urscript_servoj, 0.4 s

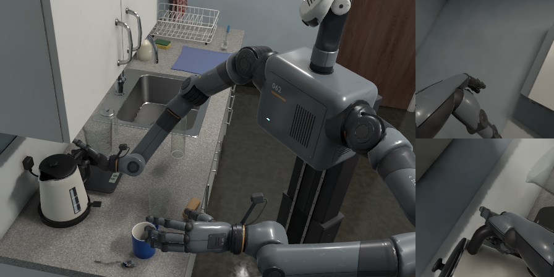R joints 12 51 -50 56 -68 -56 -112, 601 -512 182, 100 4 8, 5 -100 -6, 0, tips 68 95 79, 25 44 79, 6 35 58, -13 42 66. L joints 35 80 -48 110 -110 -12 -106, 575 95 456, 27 -93 -27, -92 -17 -34, 96, tips 17 13 122, 29 -106 123, 6 -107 125, -18 -107 121. Torso joints 941. Camera 928 633 1162, -50 -62 -60, -81 58 8
servoj([0.2063, 0.8910, -0.8662, 0.9762, -1.1952, -0.9859, -1.9632]) # right
rq_move(255) # right
set_thumb([0.068, 0.095, 0.079]) # right
set_index([0.025, 0.044, 0.079]) # right
set_middle([0.006, 0.035, 0.058]) # right
set_ring([-0.013, 0.042, 0.066]) # right
servoj([0.6138, 1.3895, -0.8396, 1.9260, -1.9260, -0.2007, -1.8552]) # left
rq_move(0) # left
set_thumb([0.017, 0.013, 0.122]) # left
set_index([0.029, -0.106, 0.123]) # left
set_middle([0.006, -0.107, 0.125]) # left
set_ring([-0.018, -0.107, 0.121]) # left
set_torso([0.941])

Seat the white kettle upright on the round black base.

servoj([0.1852, 0.9249, -0.8417, 1.0346, -1.1279, -0.9123, -1.9938]) # right
set_thumb([0.066, 0.095, 0.079]) # right
set_index([0.025, 0.045, 0.073]) # right
set_middle([0.006, 0.037, 0.056]) # right
set_ring([-0.013, 0.043, 0.062]) # right
servoj([0.6050, 1.3975, -0.8341, 1.9336, -1.9214, -0.2057, -1.8588]) # left
